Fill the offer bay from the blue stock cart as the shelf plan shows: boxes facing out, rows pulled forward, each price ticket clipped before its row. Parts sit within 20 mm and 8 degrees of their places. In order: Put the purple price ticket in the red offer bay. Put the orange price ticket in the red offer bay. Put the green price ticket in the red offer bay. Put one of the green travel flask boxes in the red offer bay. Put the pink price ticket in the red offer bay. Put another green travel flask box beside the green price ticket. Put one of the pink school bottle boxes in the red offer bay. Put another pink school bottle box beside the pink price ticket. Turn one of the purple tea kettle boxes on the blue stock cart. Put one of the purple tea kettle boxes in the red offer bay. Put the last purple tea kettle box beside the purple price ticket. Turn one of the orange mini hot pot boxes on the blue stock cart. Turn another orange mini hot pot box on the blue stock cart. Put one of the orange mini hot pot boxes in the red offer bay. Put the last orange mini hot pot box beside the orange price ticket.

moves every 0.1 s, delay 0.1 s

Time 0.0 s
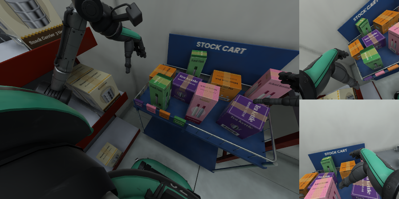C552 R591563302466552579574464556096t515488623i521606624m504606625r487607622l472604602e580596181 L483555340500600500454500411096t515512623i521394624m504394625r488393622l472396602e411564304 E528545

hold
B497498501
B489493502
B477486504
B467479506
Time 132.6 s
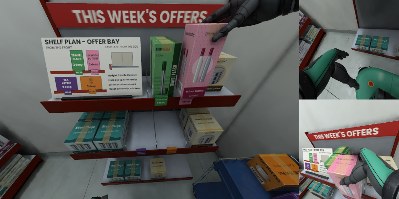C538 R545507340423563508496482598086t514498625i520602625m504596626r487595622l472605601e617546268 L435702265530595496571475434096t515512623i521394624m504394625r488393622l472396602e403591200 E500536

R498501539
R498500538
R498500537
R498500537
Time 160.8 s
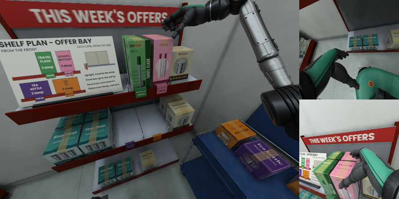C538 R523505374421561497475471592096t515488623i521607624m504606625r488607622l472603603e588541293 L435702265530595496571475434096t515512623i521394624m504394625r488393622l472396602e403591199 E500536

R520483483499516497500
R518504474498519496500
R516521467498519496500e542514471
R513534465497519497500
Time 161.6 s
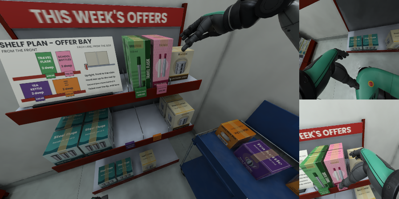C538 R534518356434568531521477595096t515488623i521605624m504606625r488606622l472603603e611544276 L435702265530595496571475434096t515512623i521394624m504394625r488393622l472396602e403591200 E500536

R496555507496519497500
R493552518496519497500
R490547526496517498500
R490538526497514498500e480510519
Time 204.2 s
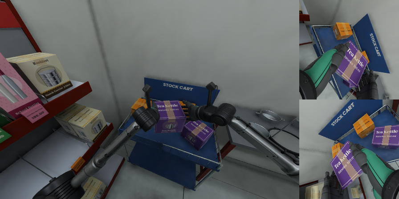C538 R531591341412534533547558566028t555604574i527642598m504652603r482644598l460622586e612583244 L522590341583535543555443439030t556396575i527356596m505347601r483355597l460377585e436602263 E500536

Rl501499499 Ll500503504
Ri501498502m500499500l500500498 L506498498500502497500m499504505l499500499 B499500501
R494498498m500500499l500500498 B498501508
Rm500499501r500498503l500499499 Li500506507r500502502 B495501518
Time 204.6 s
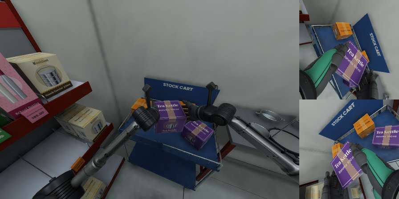C538 R531590341412534533547558567030t555604574i527643597m504654602r483645597l461624583e612583244 L523590341584534542554443439029t556396575i527357596m504347602r482356598l460378587e436602263 E500536

Rm500498502l500498501 Ll500499499 B493502529
Rm500497503r500496505l500498503 B490502538
Rr500497503 B488503547
Ri501496505m500497504l500498504 Li500506506 B485503556
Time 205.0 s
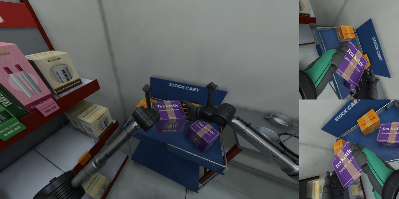C538 R531590341412534533547558567031t555604574i527644595m504655600r482647595l460624581e612583244 L523590341584534542554442439030t556396575i526356597m504347602r482355598l460377585e436602263 E500536

Rm500497504r500496504 Lm500504504 B483503564
Rr501495506l500497504 B481503571
Ri501495506m500496504 Li501506506 B480504577
Rr501495506l500497504 B479504582
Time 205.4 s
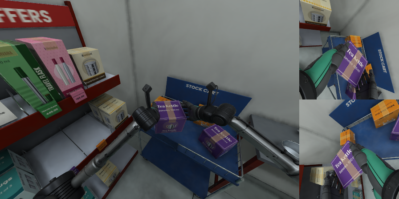C538 R531590341412534533547558566030t555604574i527644596m504654601r482646596l460624583e612583244 L523590341584534543554443439030t556396575i526356597m504347602r482355598l460377585e436602262 E500536

Ri502496505m501496504 B478504585
Ri502497503r501495505 B477504588
Ri502497504m501496504l501497504 B477505589
Ri501496505m500496505 Li501506507 B476504589
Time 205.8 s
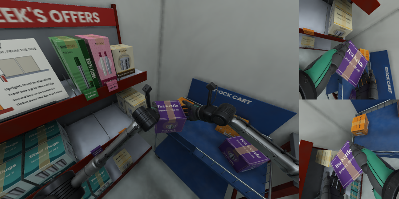C538 R531591341412534533547558566029t555604574i527644597m504653602r482645597l459624584e612583244 L523590341584534543555443439030t556396575i526356596m504346602r482355597l460377585e436602263 E500536

Ri501497503m500497503 Lm501505505r501503503 B477504587
Rl501497503 B477504585
Rm500498503 Ll501501501 B479504581
Ri500498502m500497504 B480504576
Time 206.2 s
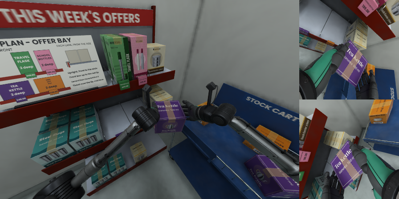C538 R531590341412534533547558566028t555604574i527642598m504652603r482644598l460623585e612583244 L522590341584534543555443439030t556396575i527356596m505346601r483355597l460377585e436602263 E500536

Ri500498501m500498503 Lm500505506 B482504570
Ri500498501m501498502 B483504563
Ri500498500 B486503555
Ri500499499m501499501 Ll500501501 B488502546
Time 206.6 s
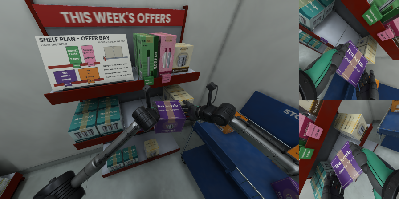C538 R531590341412534533547558566028t555604574i527642599m504652604r482644598l460622586e612583244 L522590341584534543555443439030t556396575i527356596m505346602r483355597l460377585e436602263 E500536

Ri500500498 B490502537
Ri500499499l502498503 B493502528
Ri500499500m501498502 Li500506506 B496501517
Ri501502497r501496505 B498500507
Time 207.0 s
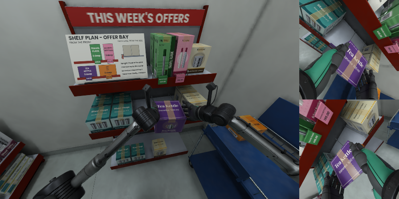C538 R531590341412534533547558566029t555604574i527643595m504654602r482645597l460623584e612583244 L522590341584534543555443439030t556396575i527356597m505347602r483355597l461377585e436602263 E500536

Ri501503497 Lm499505505r499503503l499501501
Ri500499502
Ri499499502
R494497499501498502500i499499503 Lr499503504
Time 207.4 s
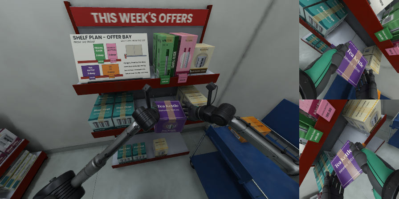C538 R531591341412534533547558566031t555604574i528645593m504654601r482646597l460624584e612583244 L523590341584534543555443439029t556396575i527357597m505347602r483356598l460378585e436602263 E500536

Ri499499503
hold
hold
R492497498500497503500l502496505 L508498498500503497500r500502503
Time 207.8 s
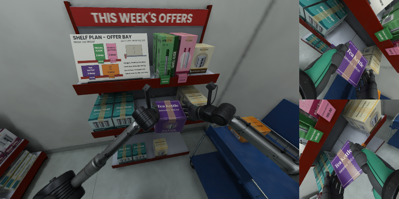C538 R531590341412534533547558567030t555604574i527645595m504654601r482646597l460624584e612583244 L523590341584534543555443439029t556396575i527357597m504347602r482355598l460378585e436602263 E500536

R489498497500497504500m501497504 L509499497500503496500m499504505r500502502
R481504495500496504500 L501505496r500502502l501500501
R473514494500495504500m500495505l501496505 L492513494499502496500
R465521493499494503500m500497504 L483521493499500496500
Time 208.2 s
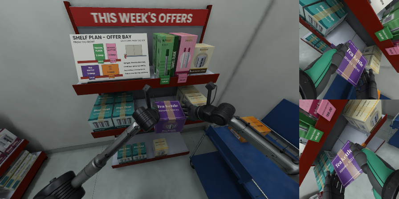C538 R530591341412534532546558567031t555604574i527645595m504655600r482647596l460625583e611584244 L522591341584534543554442439031t556396575i527355595m504345600r482354596l460376584e435602262 E500536

R461525493499494503500m500496504 L478525492499499495500l501503503
R459526492499493503500m501495506r502494507l502495505 L476528492499499495500i500508509m499507507r500504505l501504504
R459527494499494503500i500497503m501496504r502493507 L477527493499500495500i500509509r500505505l500503503e472501476
R462523503499494504500i500497504m501494506 L480523502499500496500i500509509m499507507l500502502
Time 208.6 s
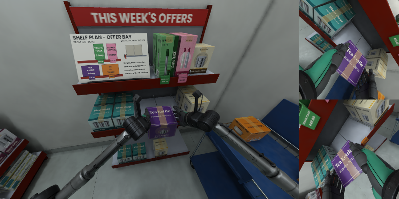C538 R519601339410535527544559568031t555604574i527646594m504655600r482647595l460625583e605590246 L511601339582534546557441442031t556396575i527355595m504345601r482354596l460376584e427605253 E500536

R465518513499495504500i500496505r502493508l502493507 L484519514499501496500i500509509r500505505
R472509524i500495505m501493507r502492509 L491511526
R478503530i500496504 L498505532i500509510m499507508
R482499533i500496504m501493507r502492509 L502499535e504493520
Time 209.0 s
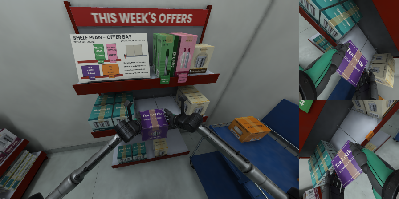C538 R509609344410536524542560569030t555604574i527645596m504654601r482646596l460624584e595595252 L501610344581535548558440445031t556396575i527355595m504346601r482355596l460377585e420603250 E500536

R483499533i500495505 L503499534r500505506e505492522
R483498533m500494506r502492508 L503498534i500510511e506492522
R483498533500497504500r502493507 L504499534m499508508l501502503e508493522
R482497533i500494506m500495506 L504498535r500506506e509492522
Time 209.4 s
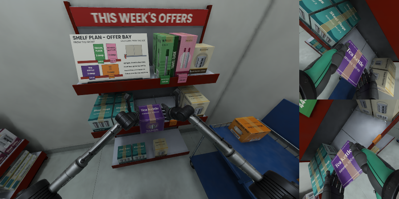C538 R507610359410536524542560568029t555604574i527643596m505653602r482645597l460623584e588594262 L498611358581535548558440445031t556396575i527355595m504346601r482354597l460377584e422601258 E500536

R482498533r502492508 L504498535i500509510e510491522
R481498532i499494506m500495507 L504498535m500508508l500501502e511490522
R482499531m500494507l501496506 L504499534i501509509l500502502e511489521
R482503525i499494506 L506503527i501510510l500503503e511491517
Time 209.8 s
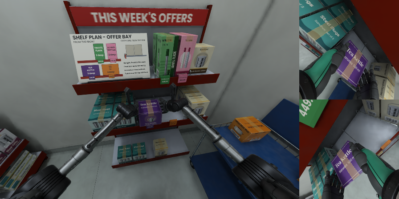C538 R505611373410537523542560568029t555604574i527643597m504653602r482645598l460622585e580591272 L496611372581535548558440446030t556396575i527355596m504346601r482355597l460377585e425597266 E500536

R484508517m500492508l501494506 L508508519r500505506l501505505e510494511
R485513507m500493506l501494506 L510513509i500510509m499508508r500505506l500501500e508499505
R486515500i499494507m500495505l501495505 L512513503i500510509r500504505
R486514496r501493507l501495505 L513512499l500500498
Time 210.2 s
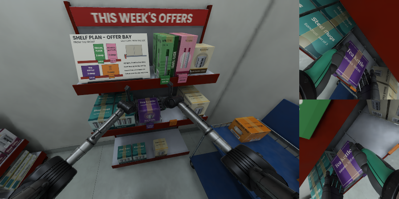C538 R503615382410537524542559568028t555604574i527642597m505653603r482644598l460622586e574588277 L494615381581535548559440446029t556396575i527357597m504348603r482356599l460379588e428594271 E500536

R487510495 L513510498i500510509r500504504l500500498
R487508496i500496505 L513508498l500500498
R487507496r502494506 L512507498i500509509m500506507l500500498
R486503496 Lr500503503l500500497
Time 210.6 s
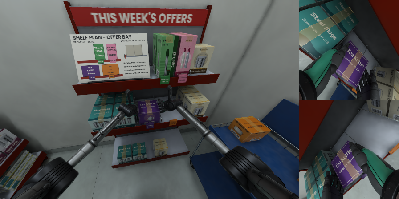C538 R503620382410537524543559568029t555604574i527643597m504653603r482644598l460622586e573590277 L494621381580535548559440446028t556396575i527357597m504348603r482356599l460379587e429595270 E500536

R486499496 Lm499505506
Rl501495505 Ll500499496
Lm499505505r499503503l500498496
Ri499495505 L511500499m499507507l500498499
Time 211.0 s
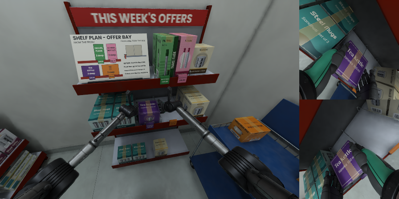C538 R503622383410537524543559569029t555604574i527644597m505653602r483644598l460622586e572590277 L494622381580535548559440445029t556396575i528357597m505347602r483355598l460378584e429596270 E500536

R489498497m500496505 L509500499m498506506l499498500
R492498498 L506500498i498509509
R495498499m500496504 L502500498l500502503
R498499499i499496504m500497503 L500500497
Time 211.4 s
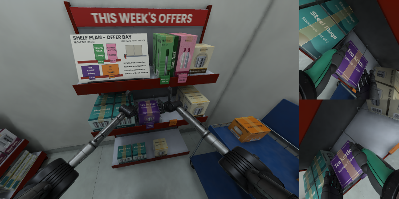C538 R503622382410536524542559569029t555604574i527643597m504653603r483644598l460622586e572590277 L494621381580535548559440445029t556396575i528357597m505347603r483356598l460375582e429596270 E500536

R500499499m500497503 L498501497i498508508m498505505
R502499500l501498503 L496501497i498507507m498504504
R502499500m500498501l500499501 L496501497m498503503r499500500
Rm500498501r501498503l500499501 Li497505505m499501501
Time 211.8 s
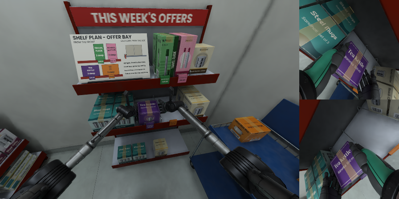C538 R505622383409535523540560569027t555604574i527641600m505651605r483641601l461619589e573590276 L492621381582533547557439444026t556396575i528360601m504350605r482358601l460377585e427596269 E500536

Ri500501500m500500499r501499502l500501499
Ri500501499m500501499r501500501l500501500 Li497503503r499498498
R498499499m500502499r500498502l500501499 Lm500499499r500498497
Ri500501499m500499501r500498502l500502498 Li498502503m500498498r500498497
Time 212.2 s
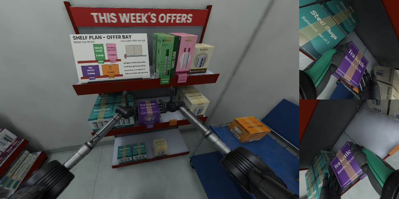C538 R506621383408534522539561569027t555604574i526641600m505650605r483642601l461620588e574590277 L491621380583532546555439444026t556396575i527361601m503350606r482357600l460377585e426596269 E500536

Ri500502498m500502498r500499500l500502497 Li498502502m500498498r500498498
R499498498i500502498l499503496 L500499499i499503503m501498497r500499500
R500492493r499500500l500499500 L500492494i499501501m501498498r500499500
R501485487r499501499l499502497e514501494 L502485487i500500499r500500499
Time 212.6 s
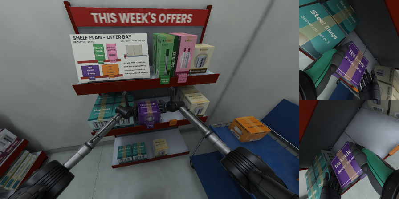C538 R505621382408533522539561569029t555604574i526643598m505652603r483643599l461621587e574590276 L491621380583532546555438444027t556396575i525361602m503348604r482355597l460377585e426596268 E500536

R503479479 L503479479i500498498e488502491
R505478472r500501499l499503495 L505478472500500500500i501498497r501501500e487503488
R507480463r500501499 L506479463i501498496r501501500
R509483456l500499500 L508482455i501497496r501501500
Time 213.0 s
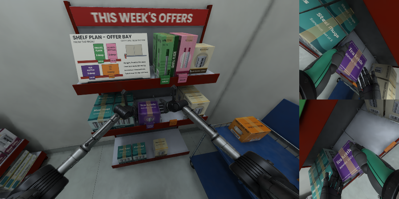C538 R507614375408533522539561569029t555604574i526644597m505653602r482644598l460621588e581591272 L492615373583532546555438444027t556396575i525361602m504346602r482357600l460377585e422597265 E500536

R511485451500501500500 L509484451500501500500i501496495
R514485450500503500500l500502497 L513484452501504499500i501496495r499496495e488505477
R525488455501508500500 L522487461501509500500e492501489
R536492462501512501500 L534490473501513500500r499495494e500499502
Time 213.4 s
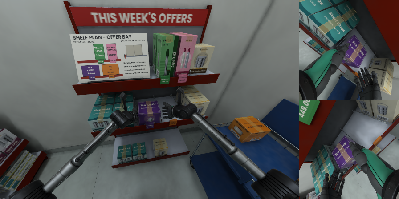C538 R511608357409534524541561568029t555604574i526644597m505653602r482645598l461619590e592594260 L496608355583532545555438443028t556396575i526361602m504346602r483360604l460377585e418600255 E500536

R546497473501514501500 L544495485501516500500
R550502483501515501500 L549500495501516500500
R549510490501516500500e519493465 L547509501501516500500
R542517493501516500500e511497468 L541516505502516500500
